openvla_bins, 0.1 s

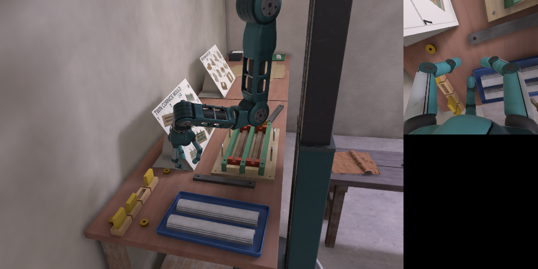R -58 98 1068, 12 84 54, 44 44 -78, 44, tips 0 -30 152, 26 15 153, -26 15 153. Base. Camera 701, -8 -88 -47

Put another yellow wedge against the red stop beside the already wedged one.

119 137 116 126 116 120 76 128 128 128 128 128 128 128 128 128 128 128 128
